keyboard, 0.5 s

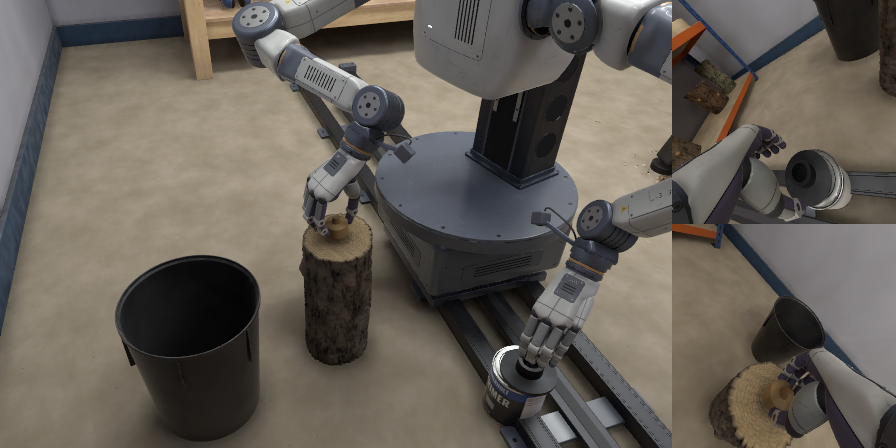R 5 613 795, 5 100 6, -85 8 -52, 36, tips 15 21 124, 21 72 125, 4 70 125, -12 65 122, -28 67 109. L 359 732 627, 0 100 0, 69 0 73, 76, tips 15 -1 124, 21 -92 125, 4 -92 125, -12 -93 122, -27 -93 108. Camera 941, 0 61 79, 100 -1 0

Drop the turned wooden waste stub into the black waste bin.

R> a89 r26 s44 k2 j1 x15 thumb 1 3 -1 index 0 -1 0 middle 1 -1 0
